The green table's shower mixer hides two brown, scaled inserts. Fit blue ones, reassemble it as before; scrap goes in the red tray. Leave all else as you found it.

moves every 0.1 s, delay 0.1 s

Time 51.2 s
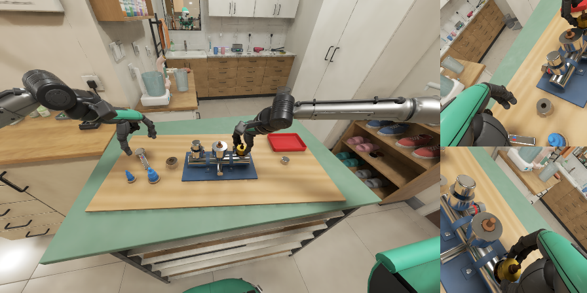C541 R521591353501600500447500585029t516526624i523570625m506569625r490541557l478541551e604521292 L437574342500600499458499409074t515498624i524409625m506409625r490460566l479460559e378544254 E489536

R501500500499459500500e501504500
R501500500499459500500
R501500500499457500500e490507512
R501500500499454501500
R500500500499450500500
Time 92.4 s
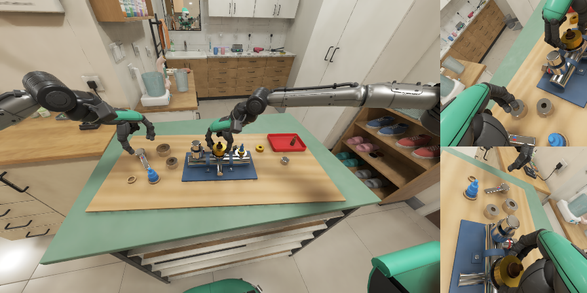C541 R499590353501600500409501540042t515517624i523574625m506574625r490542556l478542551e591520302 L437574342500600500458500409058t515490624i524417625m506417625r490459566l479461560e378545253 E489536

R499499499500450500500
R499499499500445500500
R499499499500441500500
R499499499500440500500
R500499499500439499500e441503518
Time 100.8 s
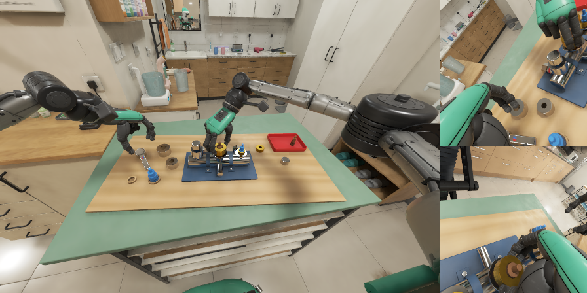C541 R500589353499600500436499423042t515518625i523575626m506574626r490542556l478541552e565536314 L437575342500600500458500409058t515490624i524417625m506417625r490459566l479461560e378545253 E489536

R501499500501440498500e439493504
R501499500501447498500
R501499500501457498500t500518496m500492498r500501499l500501499e463491498
R502500501501473498500
hold
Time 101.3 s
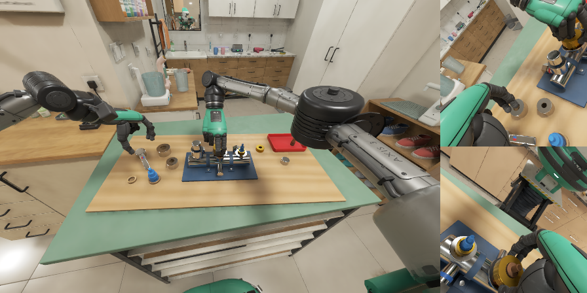C541 R500589352498600499519499402042t516517625i523574626m506573626r490542556l478542551e544534315 L437575342500600500458500409058t515490624i524417625m506417625r490459566l479461560e378545253 E489536

hold
hold
Rt500517497i499493498m500493498
R501499501501501500500t500507499i500497499m500497499
R501499500501504500500t501500500i500500501m500499500
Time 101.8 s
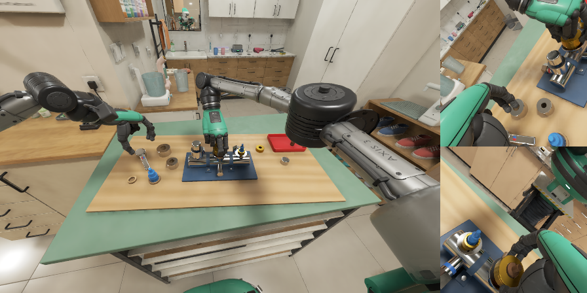C541 R500589353500600499523499403042t514518624i523575626m506574626r490543555l478542551e543534315 L437575342500600500458500409058t515490624i524417625m506417625r490459566l479461560e378545254 E489536

R500499500501509500500t501498500i500501500m500501500
R500500500501523500500t501498500i500501500m500501500e516498502
R500500500500538500500t501498500i500502500m500502500
R501500501500550501500t500496500i500504500m500503500
R501499501500556501500t500497500i500504500m500505500r500499504l501498503e555499497
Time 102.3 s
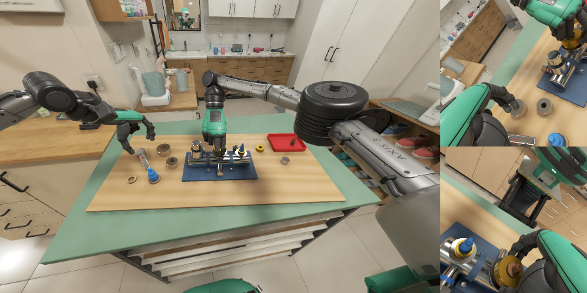C541 R500589353501600500486500401047t515515624i524577626m506577626r490543555l478542551e554534315 L437575342500600500458500409058t515490624i524417625m506417625r490459566l479461560e378545253 E489536

R501499500500558501500t500499500m500503500l501497505
R500498499500559502500r500498507l501497505
R500499499500559502500r500499504l500499505e559494483
R500499499500559502500
R500499499500558501500m500500499r500500502l500500503
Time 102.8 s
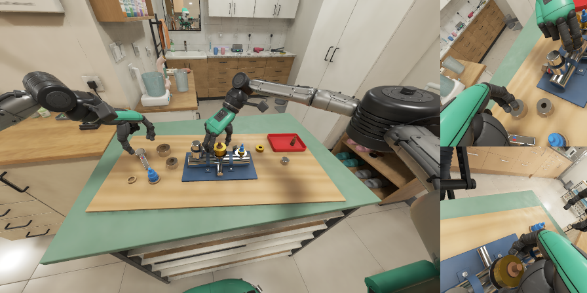C541 R500589353501600500409501458053t515513624i524581626m506580626r490540562l478539557e581531309 L437575342500600500458500409058t515490624i524417625m506417625r490459566l479461560e378545253 E489536

R500499499501557502500r500500502e535475479
R500498499501551502500i500499500r500500502
R500498499501544502500r500500502
R499499499500540501500
R499500499500538500500e500484496
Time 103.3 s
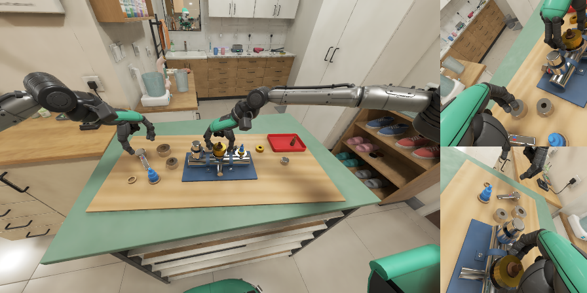C541 R500589353500600500407500537052t515513624i524580626m506580625r490540565l478539559e591521302 L437575342500600500458500409058t515490624i524417625m506417625r490459566l479461560e378545254 E489536

R499500499500538500500r500500501e498499501
R499500499500540500500e498515506
R499499500501547500500
R500500500501554500500
R499499500501557500500
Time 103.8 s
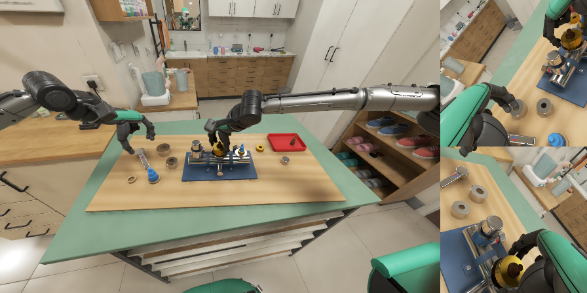C541 R499589353500600499461500592052t515513624i524580626m506580625r490540566l478539559e587520305 L437574342500600500458500409058t515490624i524417625m506417625r490459566l479461560e378545253 E489536

R499500500500558500500
R500500500500559499500e448499519
R500500499500559499500e446495515
R500500499500559499500
R500500499500559499500e451504508
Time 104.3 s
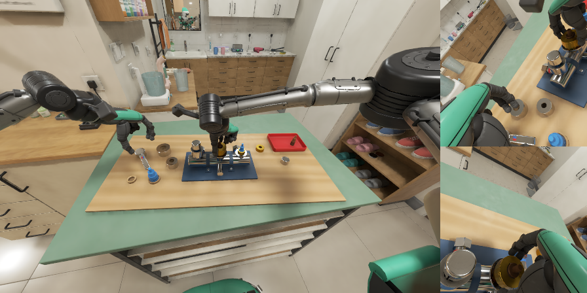C541 R500589353499600500548500588052t515513624i524580626m506580625r490540566l478539559e569520312 L437574342500600500458500409058t515490624i524417625m506417625r490459566l479461560e378545253 E489536

R500501498499558499500e450496503
R500500498499557500500e451489499
R499498499499550500500
R499498499499539500500
R500500499499523500500
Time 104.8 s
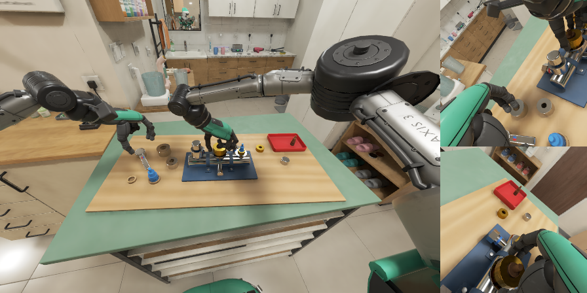C541 R500589353500600501599500511052t515513624i524580626m506580625r490540566l478539559e547519313 L437575342500600500458500409058t515490624i524417625m506417625r490459566l479461560e378545254 E489536

hold
hold
hold
hold
R500499500500500500500t500505500i500495499m500495500
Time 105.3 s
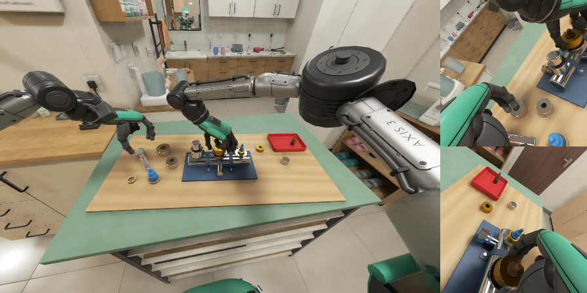C541 R499589352500600500600500491052t515513624i524580626m506580625r490540566l478539559e544521314 L437574342500600500458500409058t515490624i524417625m506417625r490459566l479461560e378545254 E489536

R500499500500501500500
Rt500505500i500495500
R500500500500500500500t500504500i500501500m500496500
R500500500500498500500i500499500m500499500
R500500500500494500500t501510498i499495499m500496499r500500498l501500498
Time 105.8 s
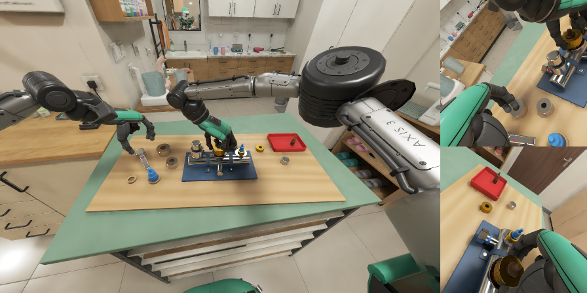C541 R499589352500600500600500491044t515517625i524577625m506576625r490540566l478539559e544521314 L437574342500600500458500409058t515490624i524417625m506417625r490459566l479461560e378545253 E489536

R500500500500482500500t501516497i499491499m500493498r500500497e507491499
R501500500500469500500t501516497i499491499l501501497
R501499500500456500500t501516497i499490499m500491498r500500497
R501499500500447500500r500500497l501500498e532482496
R501499500500442499500t501517497l500500498
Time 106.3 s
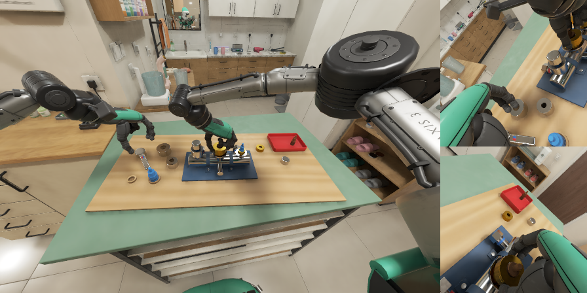C541 R500589352500600500593500537042t515519624i523576625m506575625r490540562l479540556e549517313 L437574342500600500458500409058t515490624i524417625m506417625r490459566l479461560e378545254 E489536

R501499500500440499500r500500497l500500498e545484491
R500500500500440500500
R500500500499441500500r500501497l500501498e551496487
R500499500499441500500
R500499500500441500500e548505483
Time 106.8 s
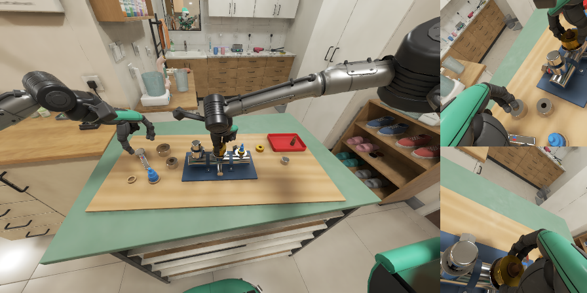C541 R499589353501600499506501600041t515519624i523575625m506575625r490541558l479541553e576511307 L437574342500600500458500409058t515490624i524417625m506417625r490459566l479461560e378545253 E489536

R500499500500445501500r500501498l500501498
R500499500500449501500
R500500500499454500500e521509491
R500499500500457500500t500517497r499501499
R499499500500460501500
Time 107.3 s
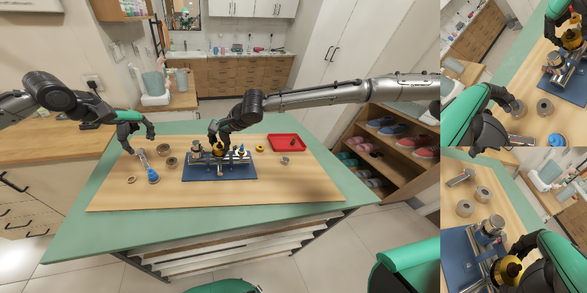C541 R499589353501600500433501574041t515519624i523575625m506575625r490542556l478542551e589515302 L437574342500600500458500409058t515490624i524417625m506417625r490459566l479461560e378545253 E489536

R499499500500460501500e508532503 Le500500500
R499499500500458500500e503543507
R499499500500457500500e496545509
R499499500500452500500
R500499499500446500500
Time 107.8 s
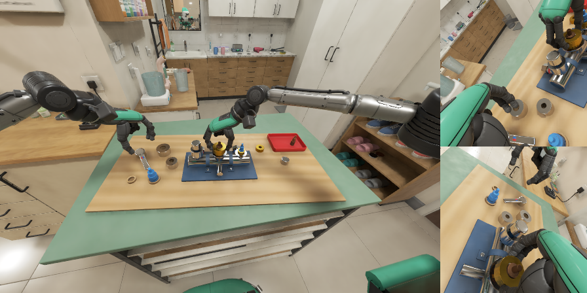C541 R500589353500600500401500513042t514518624i523575625m506574625r490542556l478542551e591530303 L437575342500600500458500409058t515490624i524417625m506417625r490459566l479461560e378545253 E489536

R499499499500441500500
R499499500500439499500
R499498500500439499500e440501519
R500497499501440499500e438493516
R500497500501440498500
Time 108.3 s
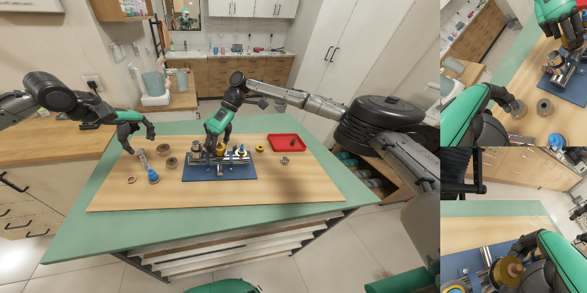C541 R500588353498600500444499417041t514518625i524575626m506574625r490542556l478542551e565537314 L437575342500600500458500409058t515490624i524417625m506417625r490459566l479461560e378545253 E489536

R500497500501440498500e438492504
R500496500501447498500
R501496500501457498500e464485498
R502498500501473497500e478485498
hold
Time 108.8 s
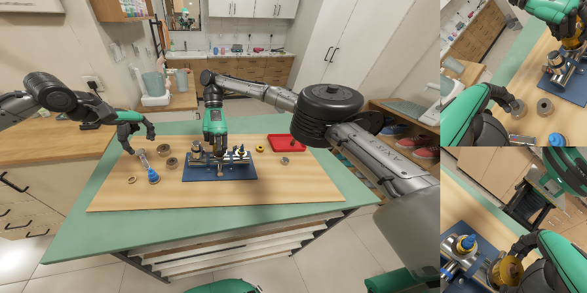C541 R500588352498600499518499402041t514518625i524575626m506574625r490542556l478542551e546534315 L437575342500600500458500409058t515490624i524417625m506417625r490459566l479461560e378545253 E489536

hold
hold
Rt502518496m500493498r500501500
hold
R500498500
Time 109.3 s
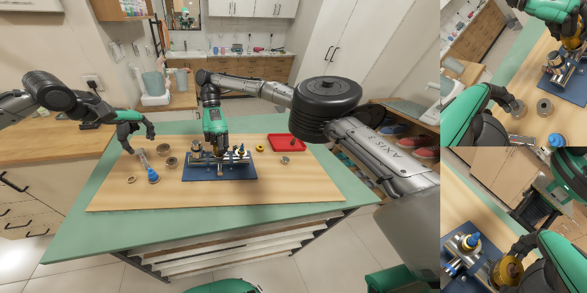C541 R500587353500600500523500403041t514518624i524575626m506575625r490543556l478542551e543531315 L437574342500600500458500409058t515490624i524417625m506417625r490459566l479461560e378545253 E489536

hold
hold
R500499499
R500499499500499500500
hold
R500499500500504500500
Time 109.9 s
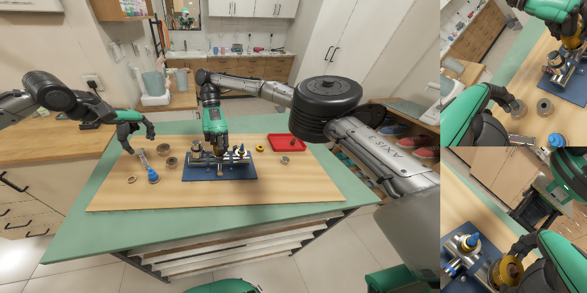C541 R500587352500600500524500403041t514519624i524575626m506575625r490543556l478542551e543531315 L437574342500600500458500409058t515490624i524417625m506417625r490459566l479461560e378545253 E489536

R500497499500519500500
R500494499500528500500 L503498500
R501489499500521501500 L510496502
R501482499500510501500 L521493503
R500473499500507500500e507486499 L533493506e513497523
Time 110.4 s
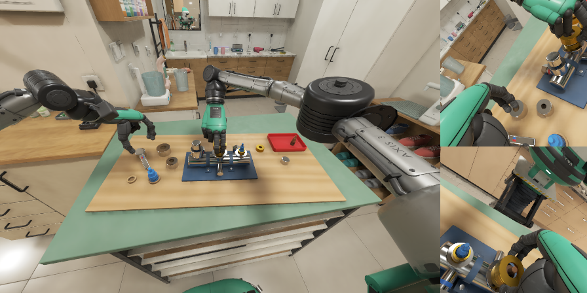C541 R500585352500600500497500400041t514519624i524575626m506575625r490543556l478542551e549531315 L439574342500600500458500409058t515490624i524417625m506417625r490459566l479461560e379545254 E489536

R502468500500513500500e512483499 L542494507e518497529
R511468501500523500500e528484498 L547496508e522498532
R524472501499532501500e547488495 L550497509500500500500e525500532
R540480502499537501500e564492489 L551498509e528500532
R552489502499540501500e573497482 L551499509e529499530
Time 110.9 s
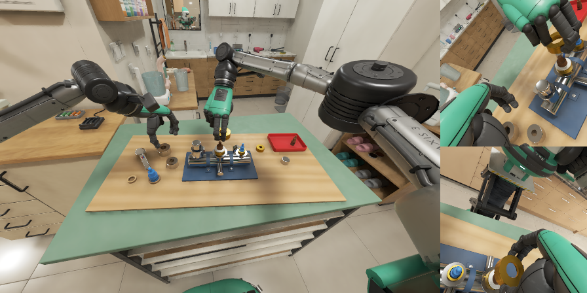C541 R506570353500600500461500408041t514519624i524575626m506575625r490543556l478542551e567524313 L461571346500600499458499409058t515490624i524417625m506417625r490459566l479461560e391544271 E489536

R557501502499541500500e574501474 L550501508
R556510502499541500500 L549501508
R552520502500540500500 L549503508
R548529502500540500500 L547504508
R541537502500540500500 L542506507
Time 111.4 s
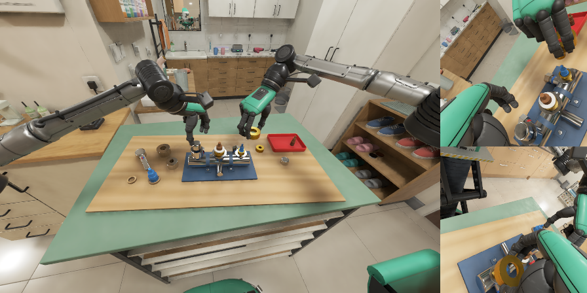C541 R532575354501600499411500455041t514519624i524575626m506575625r490543556l478542551e599527298 L486573351499600499458499409058t515490624i524417625m506417625r490459566l479461560e408544285 E489536

R534544502499541500500 L533508506
R524550501500540500500e530512467 L522509504
R515552500500537500500 L512509502
R506548500500530500500
R501542500500521500500 L500501500
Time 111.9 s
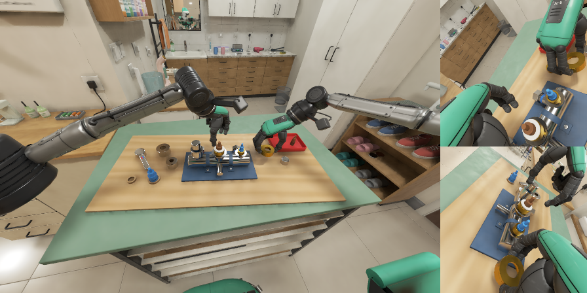C541 R546598354500600498402501521041t514519624i524575626m506575625r490543556l478542551e612534283 L499576353499600499458499409058t515490624i524417625m506417625r490459566l479461560e416546289 E489536

R499531500501511499500
R500520500501504499500
R499509500
hold
hold
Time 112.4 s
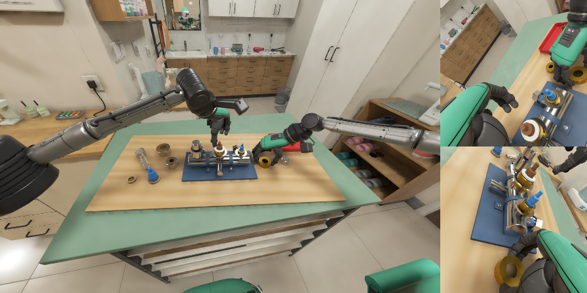C541 R546609354501600498406501535041t514519624i524575626m506575625r490543556l478542551e612536283 L499577353499600500458499409058t515490624i524417625m506417625r490459566l479461560e416546288 E489536

R500499500500501500500t502515497 L500516499t500499500i500501500m500501500e498505498
Rt501507499i500496499m500497499 L500532499t500493500i500507500m500507500e497511496
R500499500500501500500t500499500i500501500m500501500 L499535498t500488500i500512500m500512500
R500499499500501500500 L499523499t500488500i500512500m500512500
Rt500499500i500502500m500502500 L500512499t500490500i500505500m500505500
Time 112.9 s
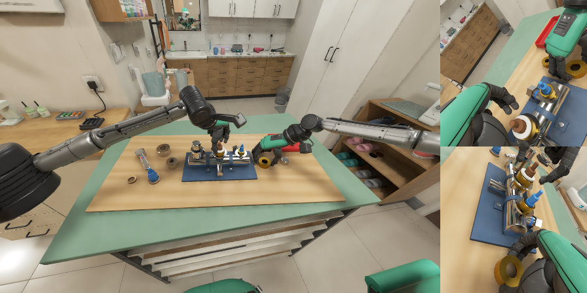C541 R546610354501600498407501536043t515517624i524576625m506575625r490543556l478542551e612536283 L499586353499600500458499409047t515484624i524423625m506423625r490459566l479461560e415549288 E489536

Rt500498500i500502500m500502500 Lt500497500i500505500m500505500
Rt500496500i500504500m500504500 Lt500501500i499502500m500502500
R500499500t500495500i500505500m500505500r500498503l500498504 Lt501497499i499504499m500504499r500500499l500500499
R500495500r500499503l500499503 Lt501492498i499506499m500505498r500500497l500500497
R500488500i500502500r500498507l501498506 Lt501489498m500506498
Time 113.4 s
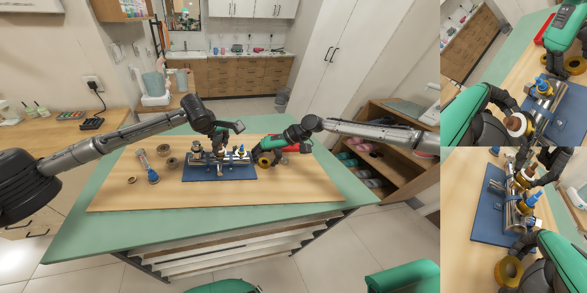C541 R546610354501600498407501536052t515513624i524580626m506580625r490543557l478541551e613536283 L499589353499600500458500409035t515479624i524429626m506429626r490459566l479460560e415551287 E489536

R500479500500501500500r500500504l501499504 L499500499t501489498i499507499m500507498r500500497
R499472500500502500500r500500504l500500503 L499499499r500500497l501500498
R498463499500504500500r500500502l500500502 L499492500l501499498
R496456499501506500500r500500502 L499482500r500500497l501499498
R491453499501508500500 L500469500t501490498i499507498m500507498r499500497l500500498
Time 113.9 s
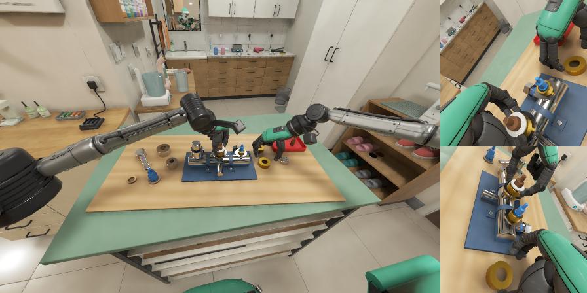C541 R545599354500600498408501539056t515511624i524582626m506582625r490541564l478540558e614534281 L498588353499600500458499409031t515476624i524431626m506430625r491460561l479460556e415550287 E489536

R486453499500508500500r500500501l501500501e500488500 L499460500
R478457498500508500500r500499501e496485507 L493459498t500491498i500506499m500504500r500499497l500500498
R471462498500508500500 L484463496
R463471498500508500500r500499501 L469474491
R458477498500508500500 L456485487i499505499r499499499l500499498
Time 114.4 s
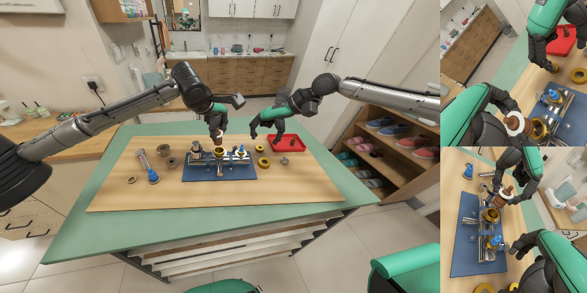C541 R535576354500600499415501553056t515511624i524582626m506582625r490540566l479539559e612527283 L494570352499600500458500409026t515475624i524434625m507434625r491459557l479460553e411543287 E489536

R454486498500508500500 L448498484t501493499i499504499m500503499r499499499e457502474
R452493497501508500500 L446506484t501494499i499503499m500502499e456503469
R452501497501508500500e476485523 L446514484t501495499i500502499m500501499r500499500
R454505497501508500500e473485523 L447517484t501496500i500501500r500500501l500500501
R460509498500508500500 L449520484t501497500r500500502l500500502
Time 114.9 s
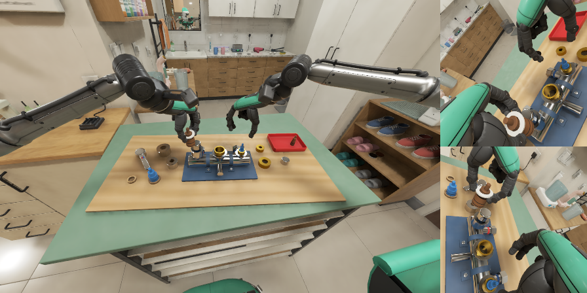C541 R513571353500600499423501564056t515511624i524582626m506582625r490540566l479539559e601520294 L469571344499600500458500409027t515475624i524434625m507434625r490458556l478459551e390545271 E489536

R467511498501507500500 L450523484t501494499i499503500
R477511499501505501500 L452526485t501495499
R486509498501503501500 L455530486t500497499i500502499m500501500
R494505499500502501500 L463532488t500498499r500501501l501501501
L471532491t500499500i500501500m500500501r500501502l501501502
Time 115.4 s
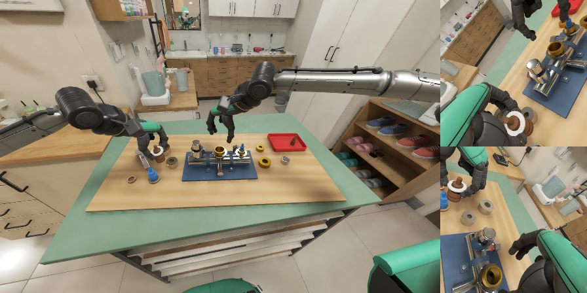C541 R500575353500600500429500571056t515511624i524582626m506582625r490540566l479539559e594518300 L447582338500600500458500409027t515475624i524433625m507434625r490458558l478459553e379548255 E489536

L483527495t500496499i500502500r500501502
L493520498t500493499i499504500m500503499r500500501
L500510499t500495499i499503499r500499499l500500499
Lt500502501i499500500m500499500l500500499
Lt500502500r500500501l500500501
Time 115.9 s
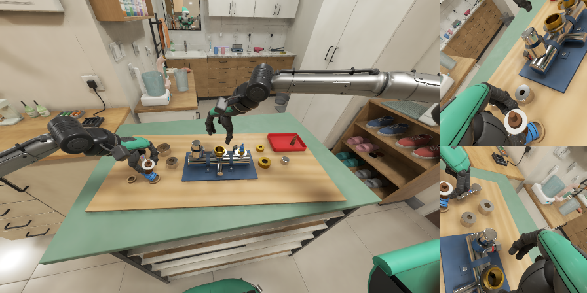C541 R499576353500600500430500571056t515511624i524582626m506582625r490540566l479539559e594518300 L439594335500600500458500409025t515474624i524434625m507434625r490458560l479460554e376550247 E489536

L500499500r500501503l501501503
R500500500 Lt500499500i500499500r500501504l501501504
Lt500498500i501499500r500501505l500501504
L500500500r500501503l500500502
Lr500500502l500500502
